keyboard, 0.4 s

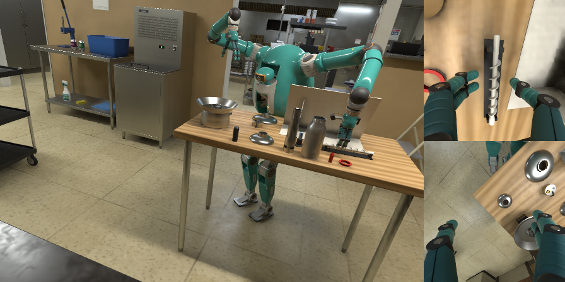R 125 159 1684, 0 100 0, 53 -1 -85, 126, tips 0 -75 146, 12 74 147, -12 74 147. L 650 430 1147, 5 97 25, 25 -25 93, 53, tips 0 36 146, 12 -35 146, -12 -35 146. Base. Camera 1336, 4 40 92, 99 -10 0

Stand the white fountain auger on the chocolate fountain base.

L> d1 f3 x5 thumb 0 -4 0 index 0 4 0 middle 0 4 0
